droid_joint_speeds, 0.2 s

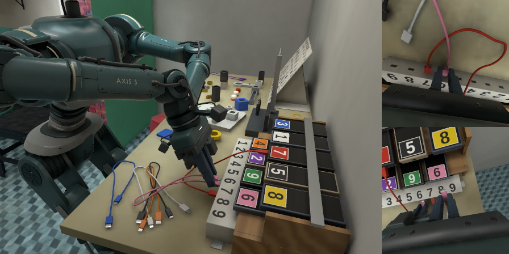R joints 113 51 -118 114 75 -64 67, 503 -223 136, 43 0 -90, 0 -100 0, 11. L joints 86 -8 -103 76 -116 76 -90, 486 -122 40, 41 0 -91, 0 100 0, 15. Torso joints 348. Base. Camera 620 -718 503, -28 85 -45, 95 31 1

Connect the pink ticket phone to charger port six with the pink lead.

[-0.01, 0.00, 0.00, -0.01, 0.00, 0.01, -0.01, 1.00, -0.01, -0.03, 0.01, -0.17, 0.04, -0.04, -0.14, 1.00, 0.000, 0.000, 0.000, 0.00]
